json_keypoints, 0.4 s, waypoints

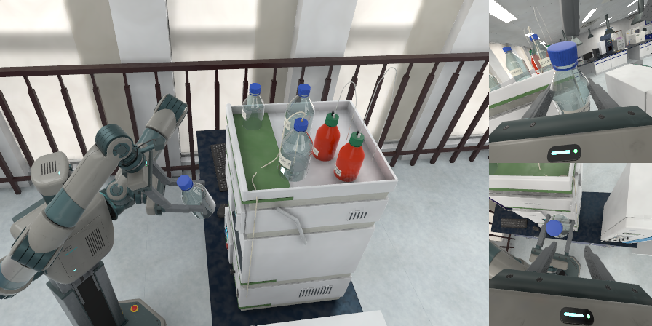R 444 160 1780, 16 38 -91, 69 -71 -17, 70. L 471 275 1683, 78 62 -5, 61 -77 -18, 82. Camera 1038 -315 2625, -40 59 -70, 80 60 5
{"right": {"points": [424.7, 115.1, 1889.5, 412.8, 192.0, 1787.6, 475.0, 128.4, 1772.3]}, "left": {"points": [377.7, 200.4, 1688.6, 502.2, 235.8, 1673.6, 440.5, 314.6, 1691.6]}}

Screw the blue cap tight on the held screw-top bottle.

{"right": {"points": [427.8, 147.4, 1887.2, 416.2, 224.3, 1785.2, 478.3, 160.5, 1770.1]}, "left": {"points": [393.6, 183.6, 1644.8, 514.3, 226.5, 1636.5, 456.5, 295.1, 1654.6]}}
